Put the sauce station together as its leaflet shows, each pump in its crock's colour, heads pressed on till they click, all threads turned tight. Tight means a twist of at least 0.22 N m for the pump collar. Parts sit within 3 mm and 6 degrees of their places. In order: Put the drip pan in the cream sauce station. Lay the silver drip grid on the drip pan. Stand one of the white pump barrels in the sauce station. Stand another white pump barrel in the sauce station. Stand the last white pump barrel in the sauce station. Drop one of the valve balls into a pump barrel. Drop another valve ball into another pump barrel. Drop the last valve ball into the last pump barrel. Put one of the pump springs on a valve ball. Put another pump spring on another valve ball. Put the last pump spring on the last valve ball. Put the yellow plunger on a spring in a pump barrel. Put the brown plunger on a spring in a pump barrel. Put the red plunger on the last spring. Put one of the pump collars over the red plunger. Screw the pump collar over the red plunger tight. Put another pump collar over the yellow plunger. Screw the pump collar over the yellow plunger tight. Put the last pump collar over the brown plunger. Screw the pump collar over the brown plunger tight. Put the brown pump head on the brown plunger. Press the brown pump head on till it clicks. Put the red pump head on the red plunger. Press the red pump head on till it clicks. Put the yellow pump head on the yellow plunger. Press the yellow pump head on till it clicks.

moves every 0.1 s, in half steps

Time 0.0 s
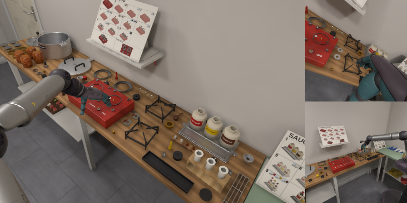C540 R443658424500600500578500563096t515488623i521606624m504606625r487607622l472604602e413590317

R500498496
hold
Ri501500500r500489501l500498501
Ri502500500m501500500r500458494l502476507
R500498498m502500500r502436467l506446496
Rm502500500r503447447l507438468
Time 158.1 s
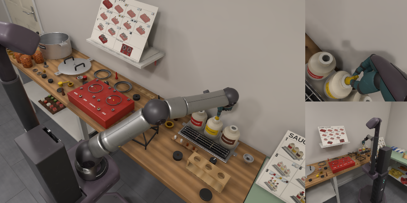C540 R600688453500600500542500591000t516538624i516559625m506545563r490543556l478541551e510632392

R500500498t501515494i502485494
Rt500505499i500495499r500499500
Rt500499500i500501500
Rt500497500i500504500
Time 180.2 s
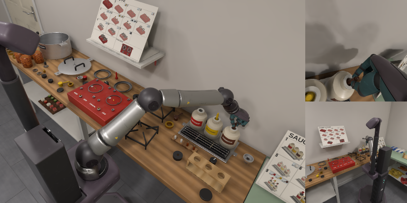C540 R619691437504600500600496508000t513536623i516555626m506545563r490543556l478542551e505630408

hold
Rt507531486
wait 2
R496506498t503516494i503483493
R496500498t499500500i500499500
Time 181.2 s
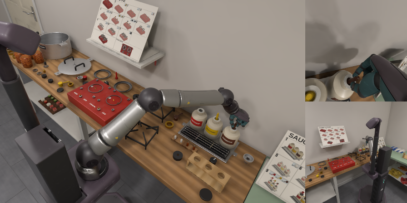C540 R619692437504600500600496508007t513531624i516560626m506545563r490543556l478541551e505630408

Rt502496501i499508500m500500505r500499505l500499504
Ri500502500m500498508r500499503l501498504
R498494500m500499505r500499507l501499505
R498474498i500499500r500499506
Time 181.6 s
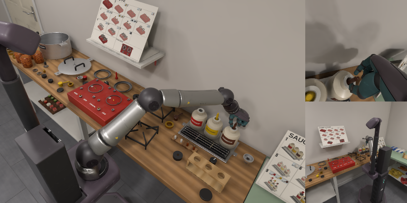C540 R619692437504600500600496508014t514526625i515567625m506544571r490541561l478539556e505630408

R494450500500498500500m500500502l500501503
R474432506500496500500m500500502l500500501
R449428517500492500500
R414440530500490500500m500500502
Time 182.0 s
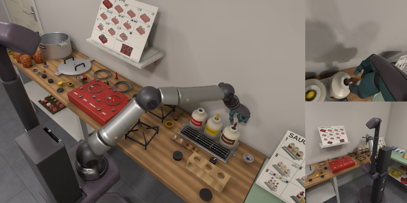C540 R616683438504600500599496510014t515527625i515567626m507544573r490540566l478539559e502627407

R387452541500486500500
R367468547500486502500
R358480549500484502500
R356490551500484502500
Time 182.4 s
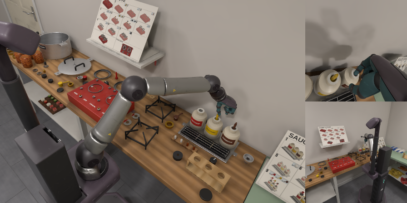C540 R601677444504600500599496516014t515527625i515567626m507544574r490540566l478539559e487615406

R357496549500484502500
R357500549500486502500
R357502549500486502500
R356506551500484502500
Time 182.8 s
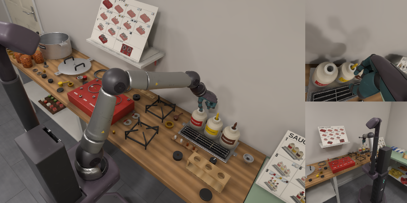C540 R578677451503600501597497524014t515527625i515567626m507544574r490540566l478539559e470606404

R356508551500484502500
R356510551500484502500
R357510549500484502500
R357512549500484502500
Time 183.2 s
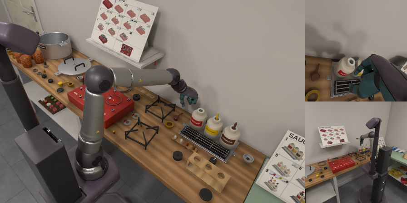C540 R553678461502600501594498534014t515527625i515567626m507544574r490540566l478539559e458602399

R357512549500484502500
R358514549500484502500
R358516549500486502500
R358516549500486502500
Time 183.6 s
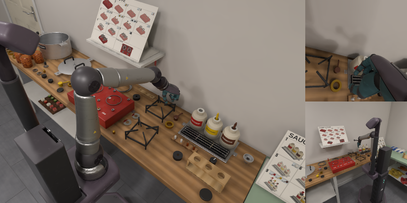C540 R530681468502600501591498541014t515527625i515567626m507544574r490540566l478539559e449600392

R358518549500486502500
R358518549500484502500
R359520547498484502500
R358520549500484502500
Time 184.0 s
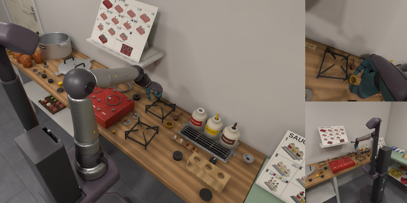C540 R508684476501600501587499549014t515527625i515567626m507544574r490540566l478539559e445599388

R360522549500484502500
R363524547500484502500
R367524545500486502500
R385524539500488502500
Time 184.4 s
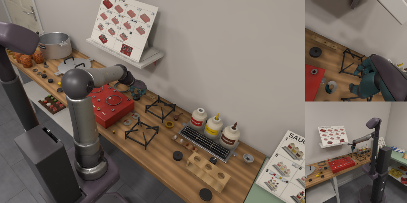C540 R489687483501600500583499555014t515527625i515567626m507544574r490540566l478539559e444599388

R410522530500490502500
R443516518
hold
hold
